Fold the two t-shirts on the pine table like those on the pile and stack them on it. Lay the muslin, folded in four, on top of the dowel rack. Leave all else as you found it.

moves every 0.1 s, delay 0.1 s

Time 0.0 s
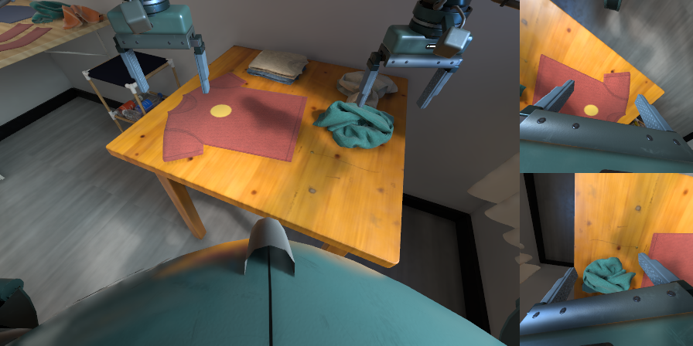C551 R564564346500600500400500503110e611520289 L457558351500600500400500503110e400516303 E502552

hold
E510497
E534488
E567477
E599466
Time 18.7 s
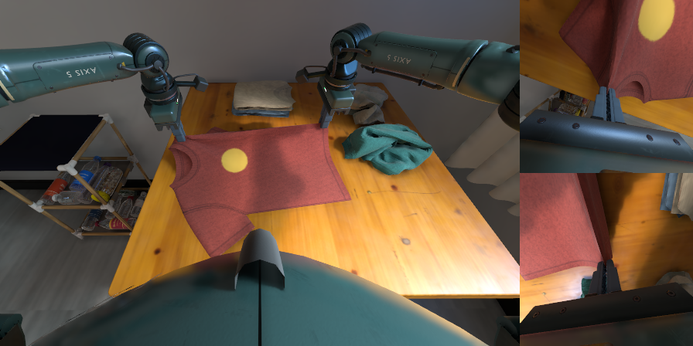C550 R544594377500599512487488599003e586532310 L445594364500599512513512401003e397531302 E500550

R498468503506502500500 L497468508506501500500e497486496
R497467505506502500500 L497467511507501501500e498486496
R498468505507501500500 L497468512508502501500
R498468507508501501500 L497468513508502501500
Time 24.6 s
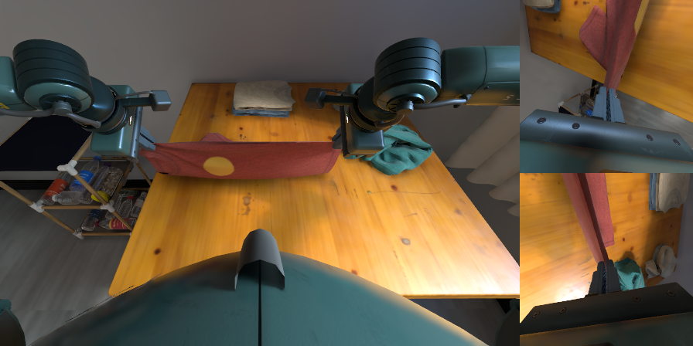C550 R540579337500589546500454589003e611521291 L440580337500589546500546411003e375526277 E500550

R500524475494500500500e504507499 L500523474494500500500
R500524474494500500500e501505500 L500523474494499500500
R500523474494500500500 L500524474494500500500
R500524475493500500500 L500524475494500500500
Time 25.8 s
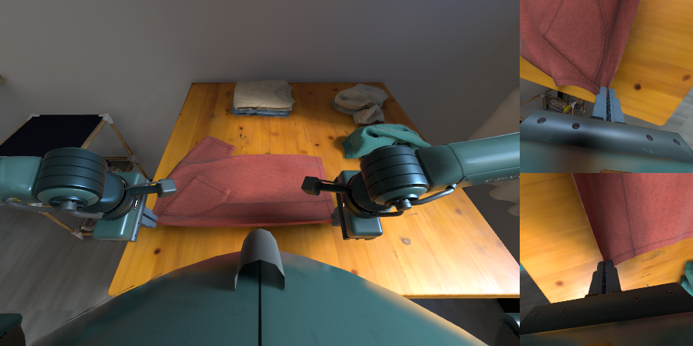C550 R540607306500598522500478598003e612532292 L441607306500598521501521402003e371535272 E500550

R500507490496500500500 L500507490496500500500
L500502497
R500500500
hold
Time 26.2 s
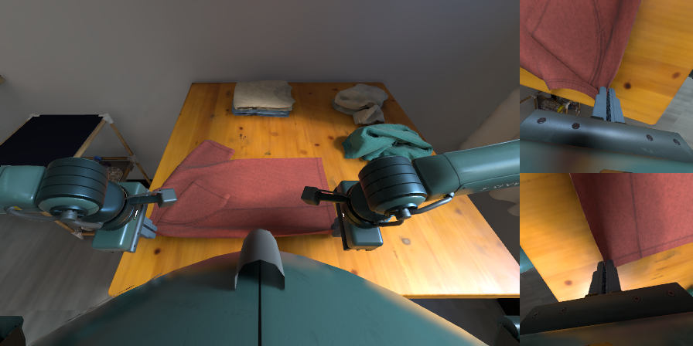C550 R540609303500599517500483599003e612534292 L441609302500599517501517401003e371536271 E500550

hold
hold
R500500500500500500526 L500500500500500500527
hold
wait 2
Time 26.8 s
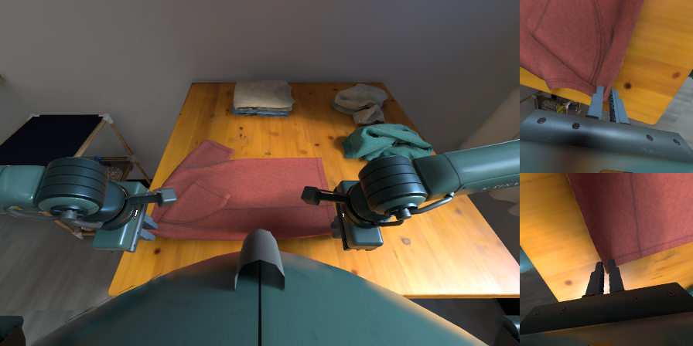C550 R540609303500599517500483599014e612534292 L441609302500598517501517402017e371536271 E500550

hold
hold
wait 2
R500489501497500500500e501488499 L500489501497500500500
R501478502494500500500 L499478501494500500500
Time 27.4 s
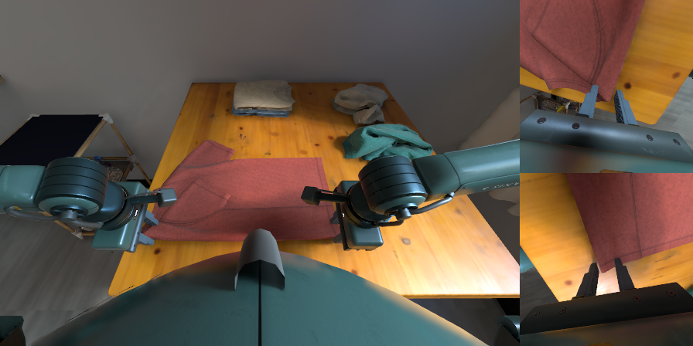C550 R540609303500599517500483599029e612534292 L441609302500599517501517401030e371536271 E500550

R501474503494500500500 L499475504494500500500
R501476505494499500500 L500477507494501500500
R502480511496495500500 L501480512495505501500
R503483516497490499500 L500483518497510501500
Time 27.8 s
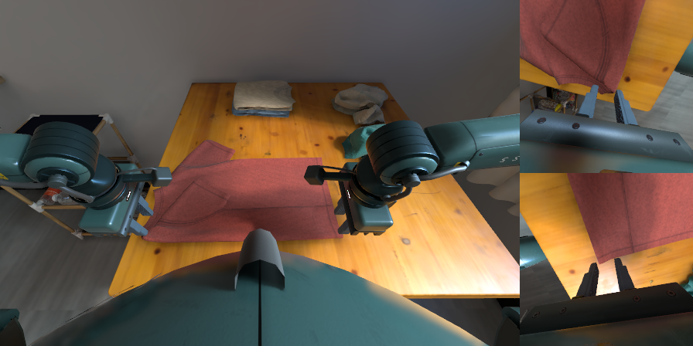C550 R540599304500600509500491600029e613528291 L441599304500600509500509400030e371532272 E500550

R505485521498487499500 L500485523498513501500e506489510
R505485524498485499500 L499485527498515500500
R506485526498484499500 L500485530498516500500
R506484528499483500500 L500484532499517500500
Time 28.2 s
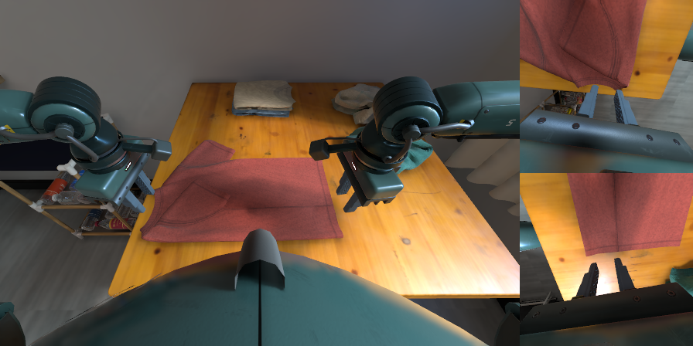C550 R542592313500600505482495598029e613525289 L440592314500600505482505402030e374528276 E500550

R506484528499483500500 L500484532499516501500
R506484528499484499500 L500484532499516501500
R506484528499484499500e492492506 L499484532498516501500
R506484528499484499500 L499484532498516500500
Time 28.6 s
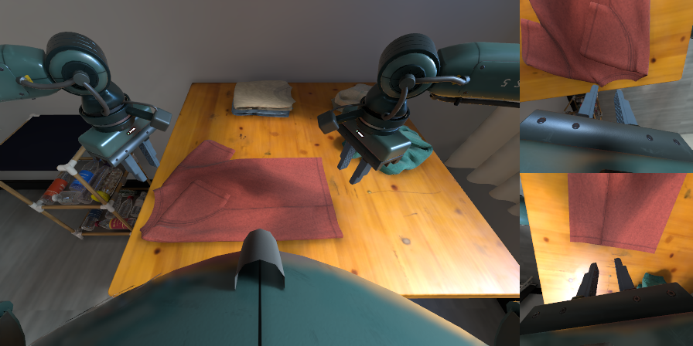C550 R544585325499600503458497591029e612523291 L440585328501600503459503409030e379525283 E500550

R507484528499484499500 L500484531499516500500
R506485526499484500500 L500486530499516501500
R503491516499490500500 L500491519499510501500
hold
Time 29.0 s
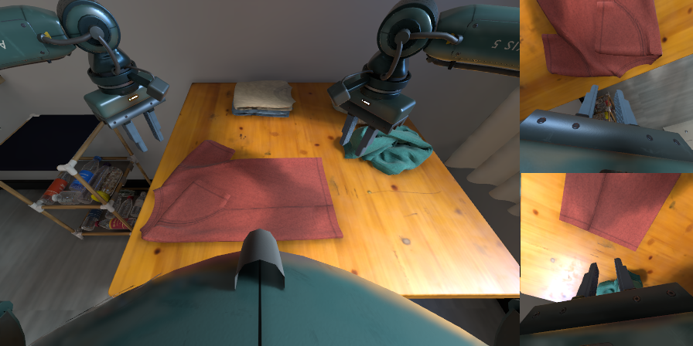C550 R547578337500600500438500578029e609521293 L440578341500600500438500421030e385523290 E500550

R500500500
hold
R500502501500501500500 L501502502500499500500
R497508505500507500500 L506508510500493500500e508499508
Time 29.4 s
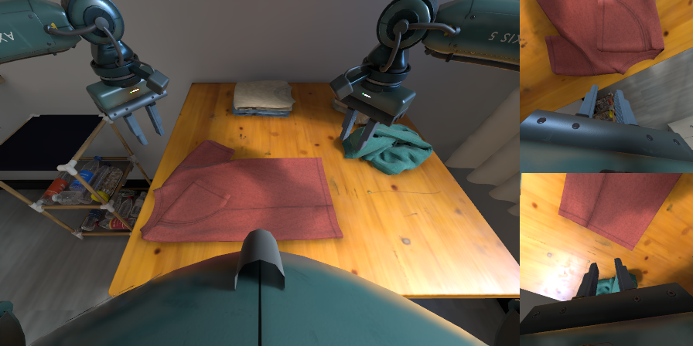C550 R547577338500600500436500576029e608521294 L440577343500600500436500423030e386523291 E500550

R494516510500513500500 L513516520500487500500e516501516
R493520513500515500500 L516519524500485500500e520504519
R493520514500515500500 L516520525500485500500
R493519513500516500500 L515519525501484500500
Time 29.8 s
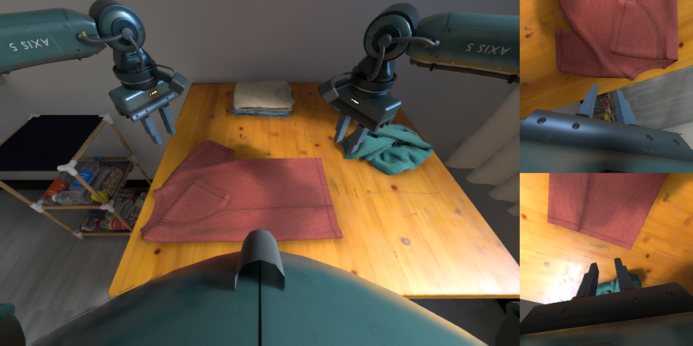C550 R545583342500600500448500585029e605523297 L444583350500600499449499414030e392523297 E500550

R493519513500516500500 L516520525501484500500
R492519513500515500500 L516520524500485500500
R493519513500515500500 L516520524500485500500
R493519513500516500500 L516519525501484500500
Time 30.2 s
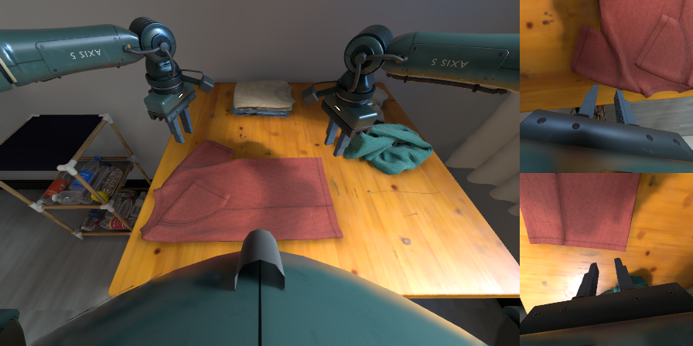C550 R542591348500600499469501595029e600526301 L451592361500600499470499405030e402527305 E500550

R493519513501515500500 L515518524501484500500
R494518512501515500500 L514518521500485500500
R495517510500514501500 L512518518500487500500
R496519506500508501500e491506506 L508519513500492500500
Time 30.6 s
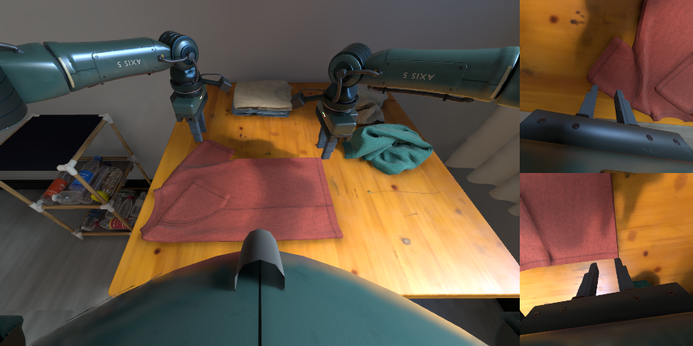C550 R539600353500600500492500600029e595530305 L457600371500600500493499400030e414533311 E500550

R498521504 L504522507
R499520502 L502521503
R500518500500500500500 L501518501501500500500
R500514500 L500514500
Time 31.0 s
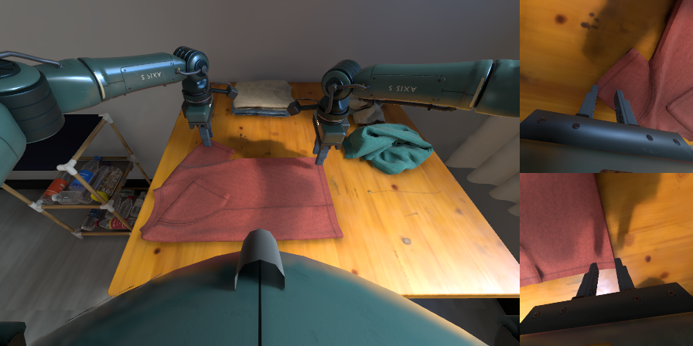C550 R538608355500600500499500600029e592533307 L460608375500600499500499400030e420538313 E500550

R500510500 L499509500
R500505500 L500504500
hold
R500501500
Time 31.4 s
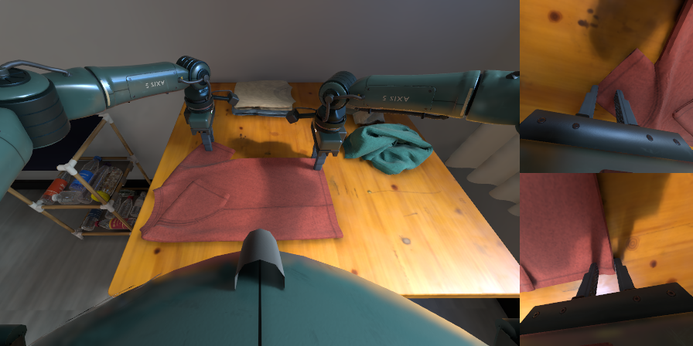C550 R538612355500600500500500600029e592535308 L460612375500600500501500400030e421540313 E500550

hold
R500501500500500500494 L499503500500500500494
R500501499 L499503499
R500501498500500500494 L500503497499500500494
R500501498500500500494 L500502497499500500494
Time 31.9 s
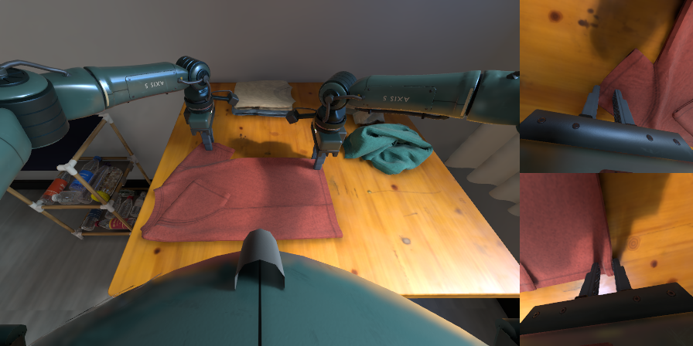C550 R538612355500600500500500600021e592535307 L460612375500600501501501400021e420540313 E500550

R500501498500500500494 L500502496499500500494
R500501498500500500494 L500502496499500500494
R500501498500500500495 L500502497500500500495
R500501498500500500496 L500502497500500500496
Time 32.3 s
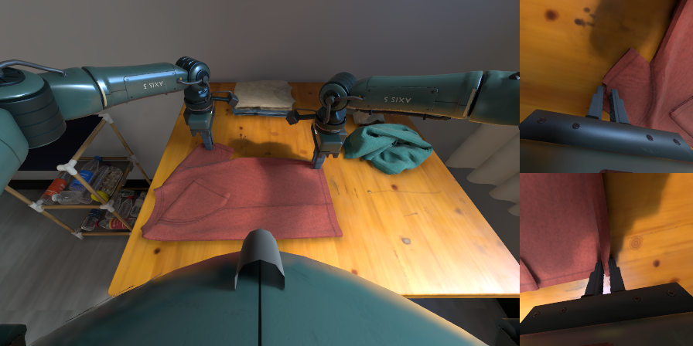C550 R538612354500600500500500600010e592535307 L460612374500600500501500400011e419539313 E500550

R500501497 L499502497499500500497
R501501497500500500497 L499502496499500500497
hold
R500501499 L500502498500501500497
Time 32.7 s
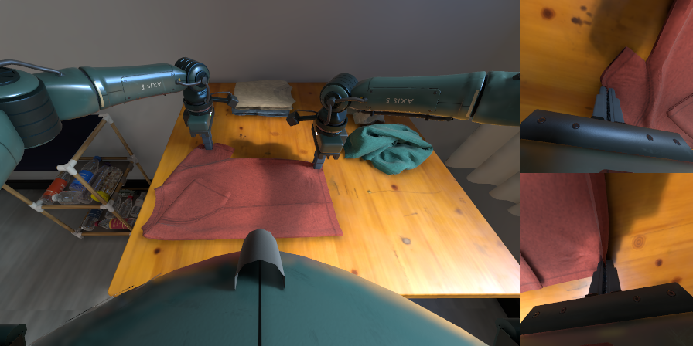C550 R538612353500600500500500600003e593535307 L460612373500600500501500400003e418539312 E500550

hold
hold
R500501500500500500504 L500502499499500500504
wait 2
R500496499502500500500 L500490496501500500500
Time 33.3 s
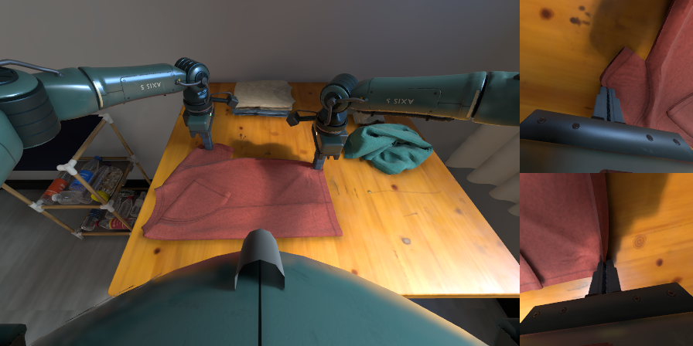C550 R538612353500600500500500600003e593535307 L460612372500600500500500400002e418539312 E500550

R500491498504500500500 L500478493503500500500
R500488497505500500500 L500472492504500500500
R500489497505500500500 L499473491503500500500e486481494
R500490496505500500500 L499475488503500500500e485482493
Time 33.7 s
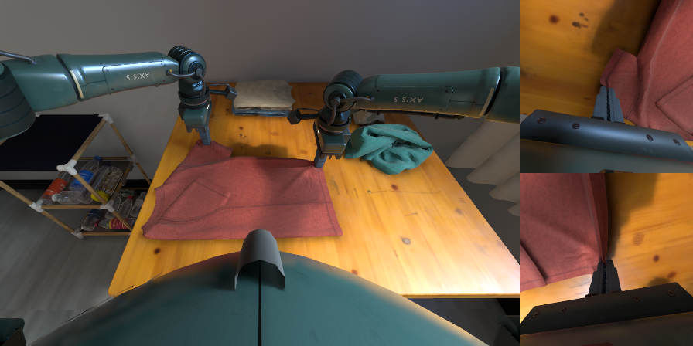C550 R538609351500600506500494600003e596533305 L460603370500600505500505400002e413535311 E500550

R500491495505500500500 L500477484503500500500e484482491
R500492493504500500500 L500480480503500500500
R500492493504500500500 L500481479503500500500
R500493493505500500500 L500484478503500500500
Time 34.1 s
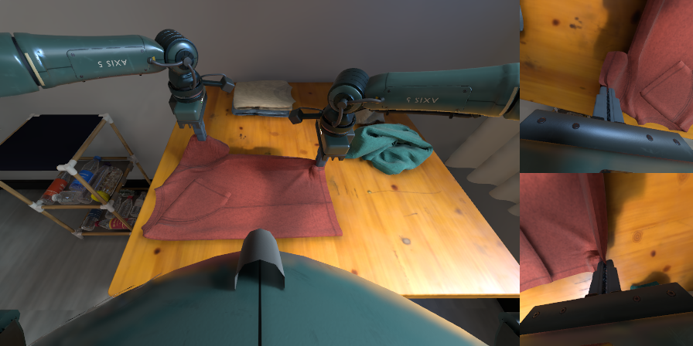C550 R538605349500599512499488599003e599530303 L460594362500600509500509400002e406527307 E500550

R500495492505500500500 L500486476503500500500
R500496492504501500500 L499489475503500500500
R500496491504501500500 L499491475503500500500
R500497491504500500500 L500493474502500500500
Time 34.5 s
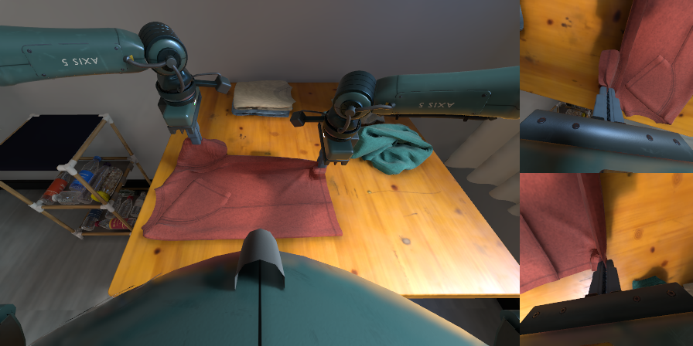C550 R538603346500598519500481598003e602529301 L460588352500599514500514401002e399523302 E500550

R501497491504500500500 L500494473502500500500
R501498491504500500500 L500497473503500501500
R500499491504500500500 L500500473503500501500
R500500491504500500500 L500502472503500500500
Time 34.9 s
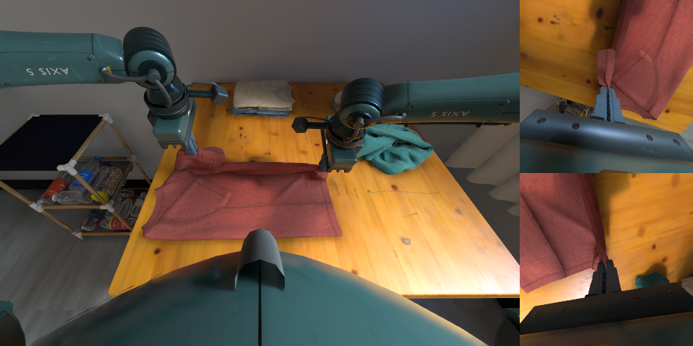C550 R538602341500597525500475597003e604528299 L460586340500598519500519402002e394521298 E500550

R500500491504500500500 L500503473503500500500e491498492
R500501491505500499500 L500506474503500500500e492498493
R500503492505500499500 L500509474503500500500e493500494
R500504492504500500500 L500511475503499500500
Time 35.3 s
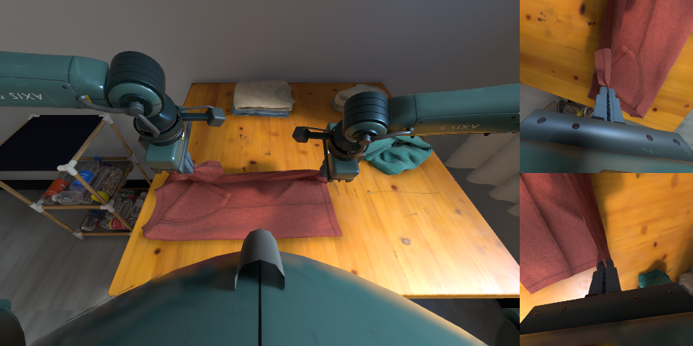C550 R538602337500595532500468595003e606528297 L460588328500597523500523403002e390521294 E500550

R501503492504500500500 L500512476503499500500
R501504492505500500500 L499516478503500500500
R500506493505500500500 L499519480503500500500
R500507494505500500500 L500521483503500500500
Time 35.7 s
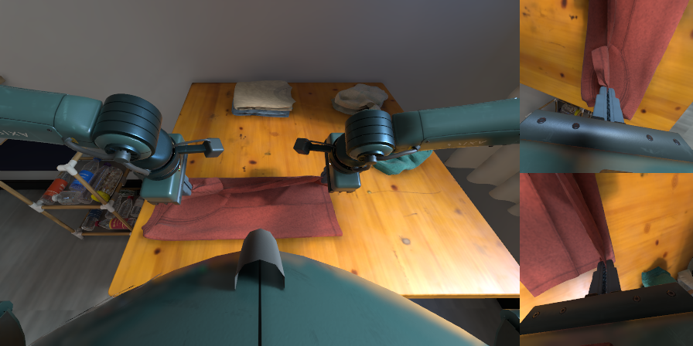C550 R538604334500593538500462593003e608529296 L460594318500596528501528404002e388523293 E500550

R500507495505500500500 L501523486504500500500
R500508497506500500500e499504501 L501525489504500500500
R500508498506500500500 L500524492504500500500
R500505499 L500515496
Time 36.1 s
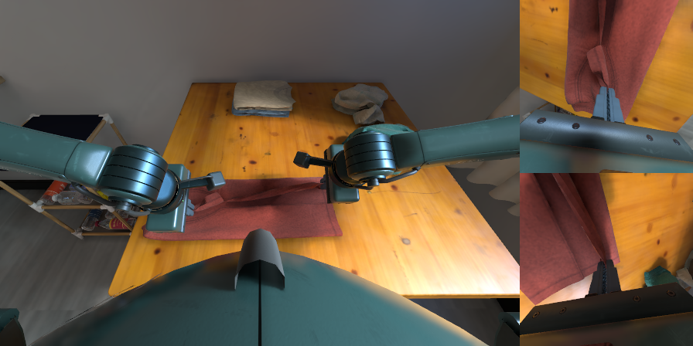C550 R538607332500589545500455589003e608532296 L460605312499594533501533406002e389529295 E500550

hold
hold
hold
R500500500500500500521 L500500500500500500522
hold
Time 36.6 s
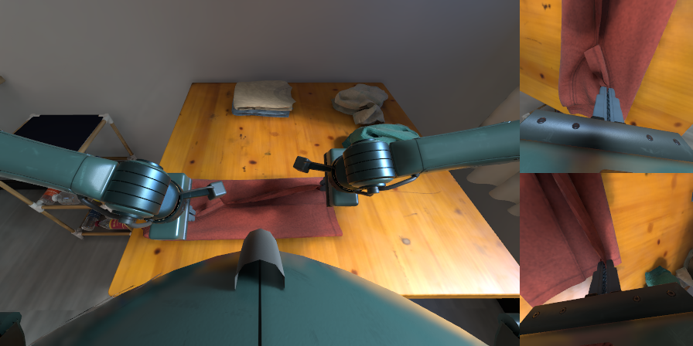C550 R538608332500588547500453588003e608533296 L460607312499594534500534406002e389532296 E500550

L500500500
hold
hold
hold
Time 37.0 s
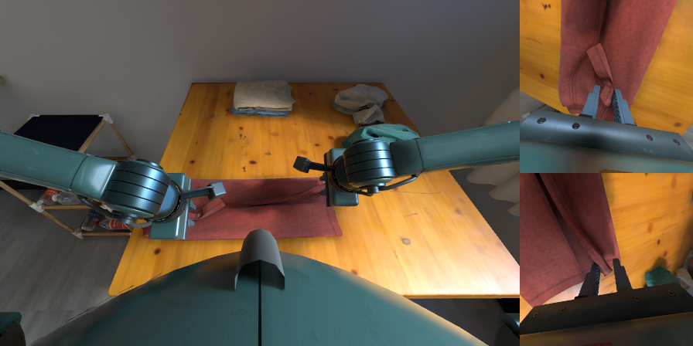C550 R539608332500588547500453588024e608533296 L460607312499594534500534406024e389532296 E500550

R500496494496500500500 L500497493494500500500
R500493488493500500500 L500493486488500500500e497490497
R500488486491500500500 L499488485486500500500e498486496
R500485486490500500500 L498484487487500500500
